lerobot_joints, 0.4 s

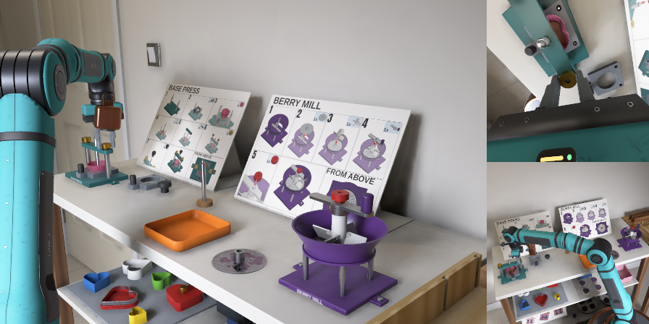R joints -54 16 80 0 84 156, 508 618 117, 0 0 -100, 98 -20 0, 28. Camera -79 -794 444, 60 76 -26, 78 -62 -2
{"j1.pos": -54.2, "j2.pos": 16.2, "j3.pos": 79.9, "j4.pos": -0.3, "j5.pos": 83.7, "j6.pos": 155.9, "grip.pos": 26}

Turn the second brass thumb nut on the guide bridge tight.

{"j1.pos": -54.2, "j2.pos": 16.2, "j3.pos": 79.9, "j4.pos": -0.2, "j5.pos": 83.7, "j6.pos": 123.6, "grip.pos": 36}
